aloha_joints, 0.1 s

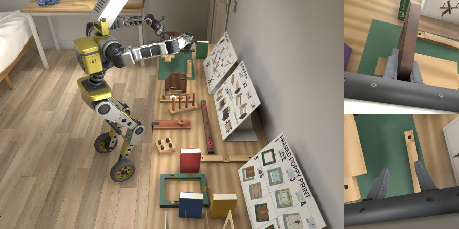R joints 103 28 -116 73 120 -44 -23, 603 -86 139, 29 46 -84, 84 -55 -1, 48. L joints 72 43 -67 96 63 -60 -160, 597 133 176, 60 -37 -71, -52 -85 0, 14. Torso joints 356. Base. Camera -423 -1538 1068, 40 65 -65, 85 -53 0
[1.263, 0.747, -1.163, 1.676, 1.106, -1.039, -2.788, 0.13, 1.799, 0.492, -2.022, 1.279, 2.101, -0.770, -0.407, 0.43, 0.356, 0.000, 0.000, 0.000]

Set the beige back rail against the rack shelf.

[1.263, 0.749, -1.161, 1.677, 1.110, -1.039, -2.787, 0.00, 1.691, 0.510, -2.007, 1.213, 2.078, -0.742, -0.485, 0.43, 0.356, 0.000, 0.000, 0.000]
